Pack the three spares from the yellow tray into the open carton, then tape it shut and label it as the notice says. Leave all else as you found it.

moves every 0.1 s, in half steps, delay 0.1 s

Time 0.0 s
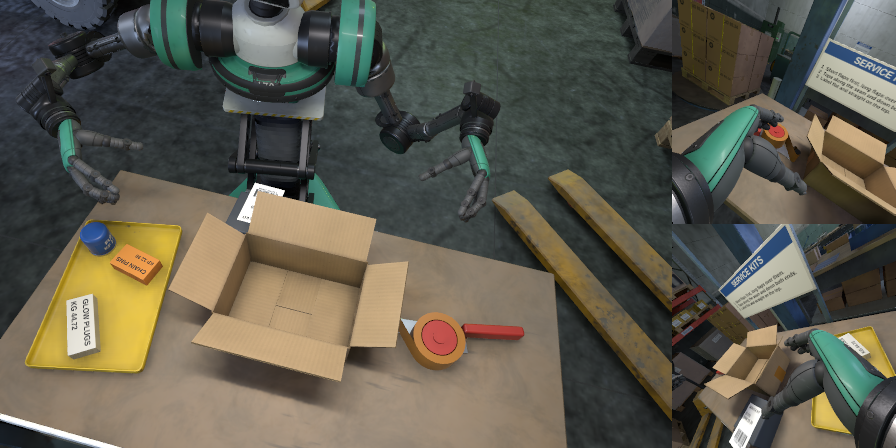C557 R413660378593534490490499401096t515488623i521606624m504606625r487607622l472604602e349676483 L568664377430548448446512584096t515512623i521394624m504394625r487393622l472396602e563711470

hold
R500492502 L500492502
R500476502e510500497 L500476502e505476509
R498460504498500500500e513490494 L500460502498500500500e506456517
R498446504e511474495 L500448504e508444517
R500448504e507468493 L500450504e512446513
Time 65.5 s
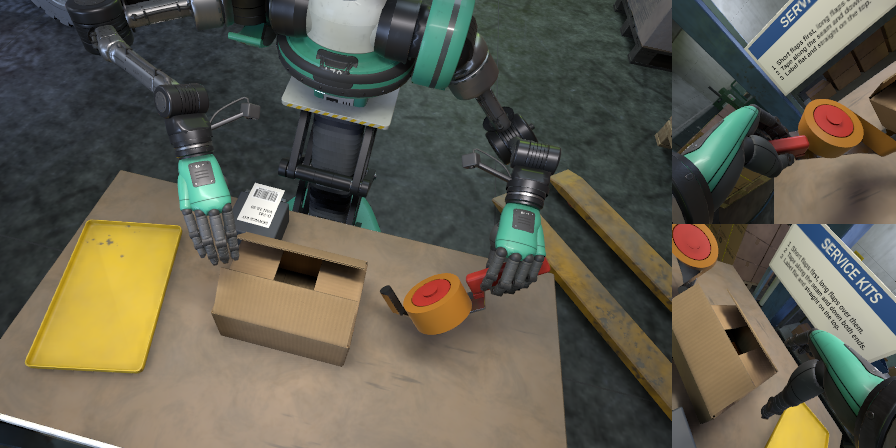C557 R465659346506598484535483408096t515488623i521606624m504606625r487607622l473602603e396625439 L579657326493591458526542587016t513471624i522441625m504439625r487445621l472443609e620672429

L454418483479500470500
L449420480479502470500e506438425
L447422474479502472500e487446421
L444424468477502472500e467460419
L439426463477502472500e449474419
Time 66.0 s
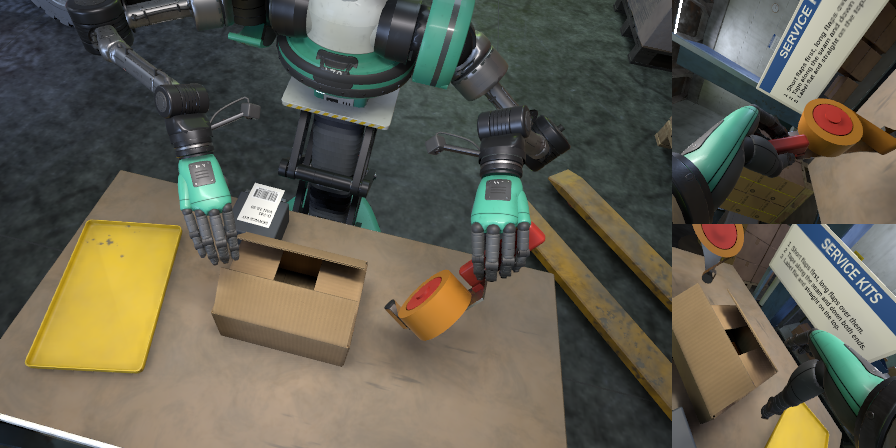C557 R465659346506598484535483408096t515488623i521606624m504606625r487607622l473602603e396625439 L567636319519580443540547579016t513471624i520440625m504439625r487445621l472443609e623656409

L437432461477502474500t507459480i500519492
L448442468480502480500
L461458476485502488500
L481476488491502495500
hold
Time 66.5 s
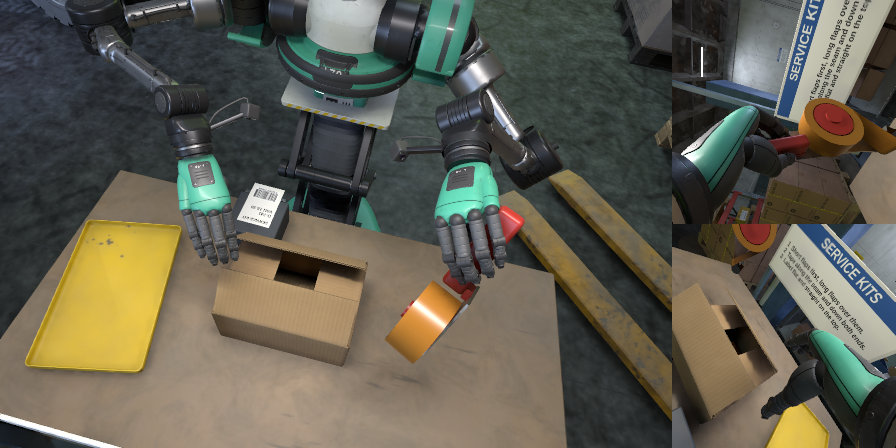C557 R465660346506598484535483408096t515488623i521606624m504606625r487607622l473602603e396625439 L554620309536563431551548571016t514471624i522441625m505439625r487445621l473443609e610651391

hold
L500496502496500500500
hold
hold
hold
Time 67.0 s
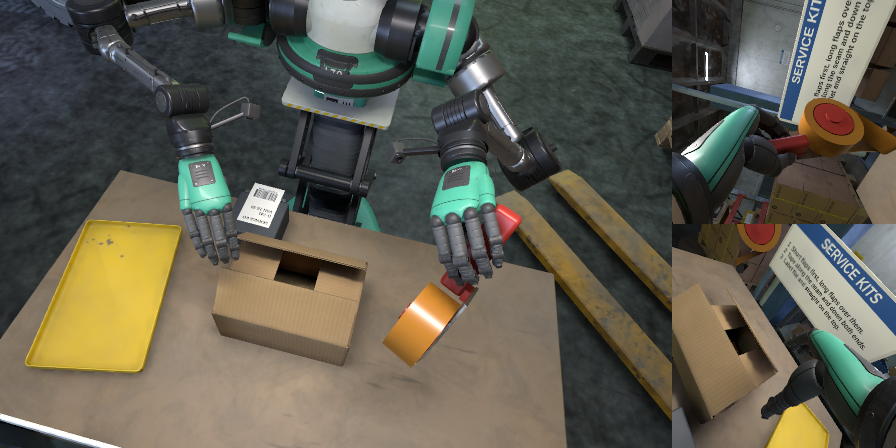C557 R465659346506598484535483408096t515488623i521606624m504606625r487607622l473602603e396625439 L553619309536561430552549570016t514471624i522441625m505439625r487445621l473443609e609651391

Lt508459480m500512494 B499495499
B498485497
B496474495
B495464493
B494456491
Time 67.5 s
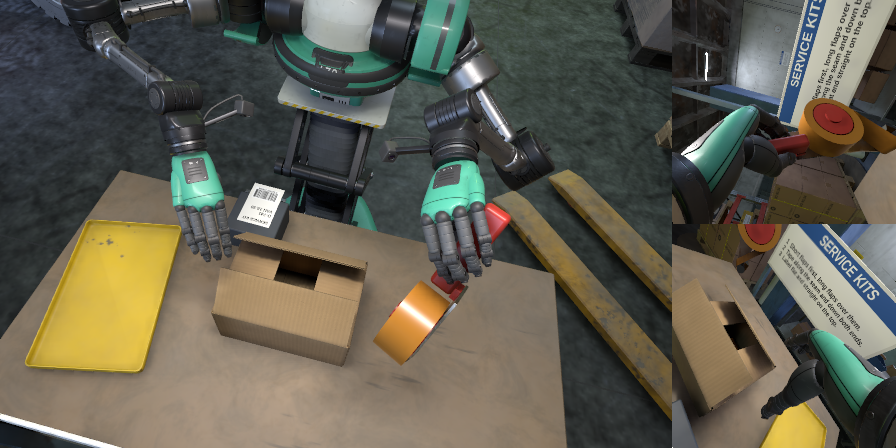C557 R460659348505599484534483408096t515488623i521606624m504606625r487607622l473602603e391625442 L548619310535562429553549569016t515471624i522440625m504439625r488445621l473443609e603651392

L493494507 B493451490
B492449489
B492449489
B492450489
B493454490
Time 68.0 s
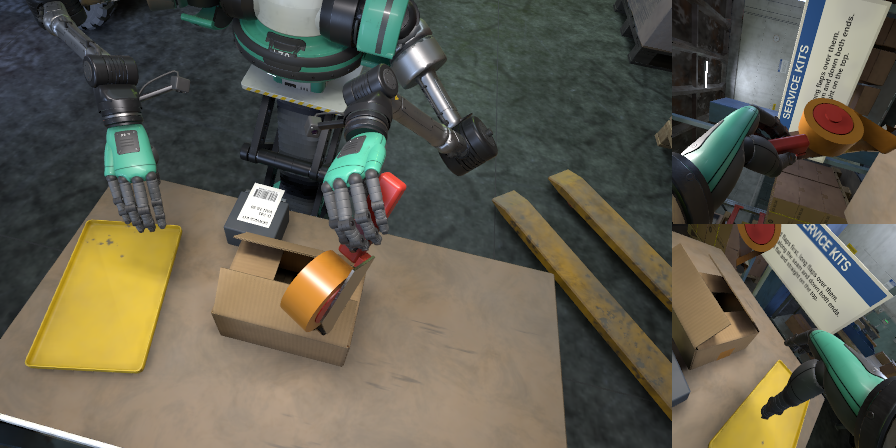C557 R430659361505598483531483406096t515488623i521606624m504606625r487607622l473602603e365625457 L516619320533561428556549567016t515471624i522440625m504439625r488445621l473443609e576651400

B494460492
B495468494
B497478495
B499489497
hold
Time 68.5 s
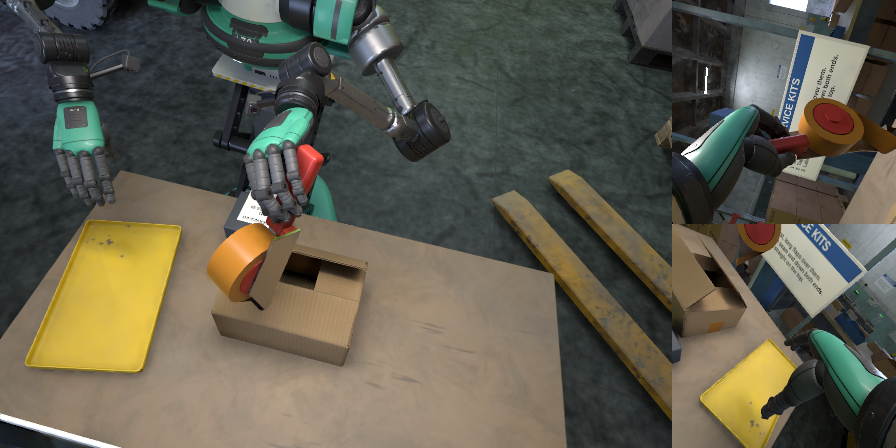C557 R408659372505598483528482406096t515488623i521606624m504606625r487607622l473602603e347625470 L493618329531561427558549565016t515471624i522440625m504439625r488445621l473443609e556651406

hold
hold
hold
hold
hold
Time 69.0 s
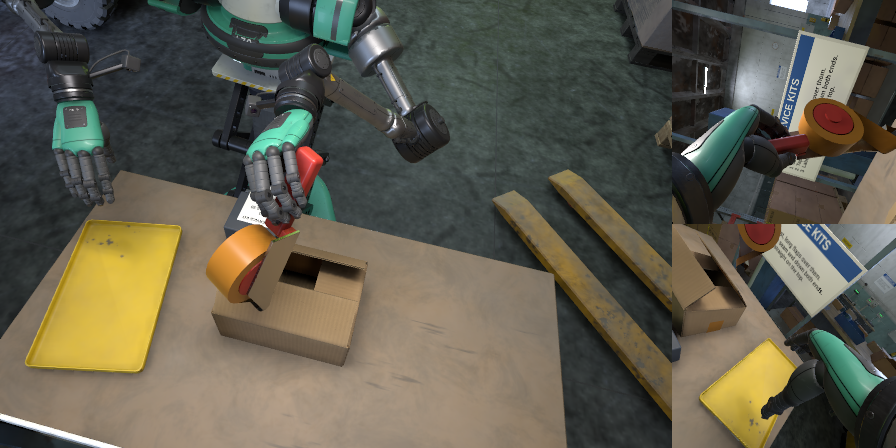C557 R408659372504598483528483406096t515488623i521606624m504606625r487607622l473602603e346625470 L493619328531561427557549565016t515471624i522440625m504439625r488445621l473443609e555651406

hold
hold
Ri500501500
Rt520512503i501507497m500504500r500501500
Rt550542496i502517492m500514497r499509497l499502499
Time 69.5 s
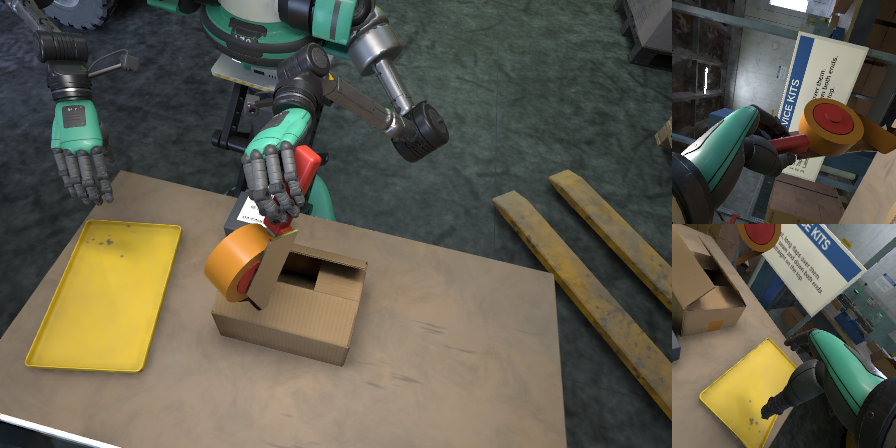C557 R408659372504598483528483406096t515488623i521606624m504606625r487607622l473602603e346625470 L493619328531561427558549565016t515471624i522440625m504439625r488445621l473443609e555651406

Rt558571477i504531479m500534488r498521490l495508495
Rt532587458i504529478m501534485r496527484l491513491
Rt494575457i503519484m501527483r496527481l490517485
Rt479545473i502509491m500514488l493512488
Rt481521488i501505495m500508492r499508492
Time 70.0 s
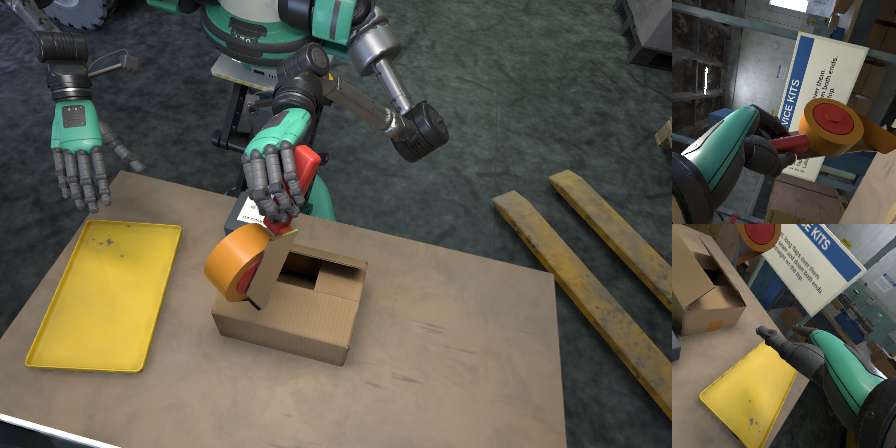C557 R408659372504598483528483406044t576583587i525637604m504646610r483637606l464616593e346625470 L493619328531561427558549565016t515471624i522440625m504439625r488445621l473443609e555651406

Ri501503496r500503496l498502497
R506500501t495503499i500500499r500501498 L496496498500502500500
R528506501496498500500i500502497 L482494484500508496500
R554514498494496503500 L464492464499514490500
R580522497491496505500t501500500 L446492446500522484500
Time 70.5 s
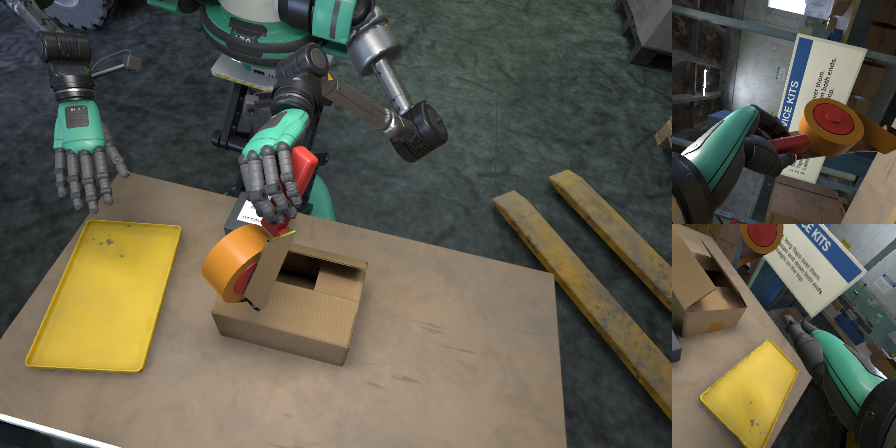C557 R410660372504598482528482406029t556604575i526641599m504654602r483645597l460622586e346625469 L491618327530561427560548564016t515471624i522440625m504439625r488445621l473443609e554651405

R598526497489496505500 L434488433502528480500
R606526496488494503500e535518440 L427486428502530480500
R608524494488492501500t499501500e541518439 L425486428502530480500
R606520490490490497500e546522440 L424488434501530478500
R605514484493486491500t500500499e548524446 L424490448503526475500
